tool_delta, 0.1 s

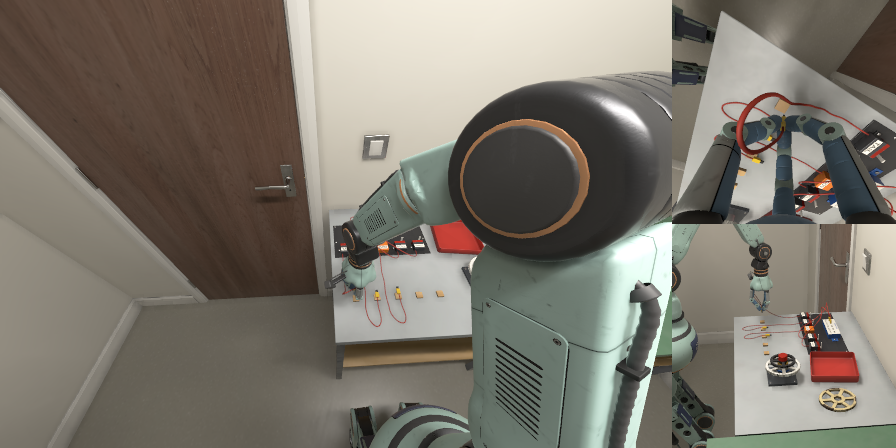R 60 617 308, 0 100 0, -5 0 100, 2, tips 0 -10 146, 8 4 145, -7 4 145. Base. Camera 688, 0 74 68, 100 0 0

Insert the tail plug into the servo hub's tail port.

R500500500500500500498t500512494i490491492m510491493 B500500500
